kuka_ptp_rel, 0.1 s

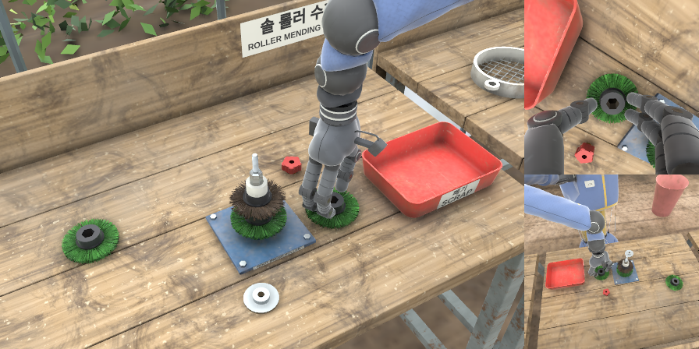R joints 122 37 -127 114 -66 16 60, 712 -223 38, 1 0 -100, -20 98 0, 48, tips 0 -36 177, 15 35 178, -15 34 178. Torso joints 540. Base. Camera 245 347 746, 56 -49 -67, -68 -73 -4

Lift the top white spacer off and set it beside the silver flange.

PTP_REL {A1 0.99, A2 0.56, A3 0.57, A4 1.01, A5 -0.32, A6 -0.77, A7 0.31}
GRIP(48.4)
